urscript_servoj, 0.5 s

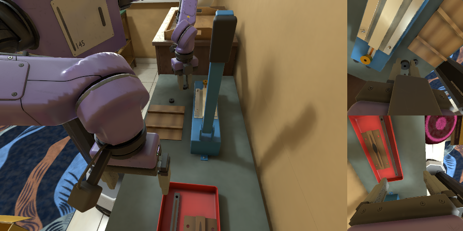R joints 126 64 48 107 -51 -92 -43, 481 -327 196, 0 0 -100, -96 -29 0, 94. L joints 105 47 57 124 -72 -78 49, 390 155 100, 1 0 -100, -75 -67 -1, 24. Torso joints 771. Base. Camera 624 -451 524, -32 67 -67, 91 40 -4
servoj([2.1918, 1.1177, 0.8323, 1.8705, -0.8916, -1.6018, -0.7575]) # right
rq_move(0) # right
servoj([1.8300, 0.8228, 0.9936, 2.1698, -1.2623, -1.3650, 0.8583]) # left
rq_move(190) # left
set_torso([0.771])
set_base([0.000, 0.000, 0.0000])

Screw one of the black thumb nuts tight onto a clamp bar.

servoj([2.1920, 1.1185, 0.8322, 1.8714, -0.8924, -1.6015, -0.7573]) # right
servoj([1.9201, 0.4940, 0.9854, 1.7915, -0.9697, -1.3184, 1.8335]) # left
rq_move(203) # left
set_base([0.000, 0.000, -0.0003])
